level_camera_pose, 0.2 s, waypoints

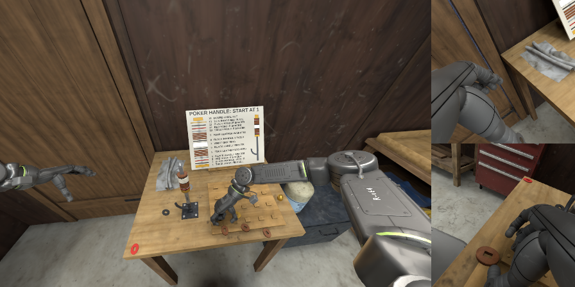R 35 582 237, 7 90 -43, -98 -2 -20, 28, tips 13 11 92, 13 67 93, 6 36 62, -8 34 56, -18 33 50. L -457 419 296, 34 94 -2, -5 0 -100, 81, tips 13 10 103, 18 -89 104, 3 -90 105, -11 -90 102, -24 -88 86. Base. Camera 621, 0 62 78, 100 0 0
R509646309507590457402498480028t500500500i500500500m500500500r500500500l500500500 L386605324534594498495500400081t500500500i500500500m500500500r500500500l500500500 B500500500

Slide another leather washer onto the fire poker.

R508647308508590456402498479026t500502498i500500498m499500500
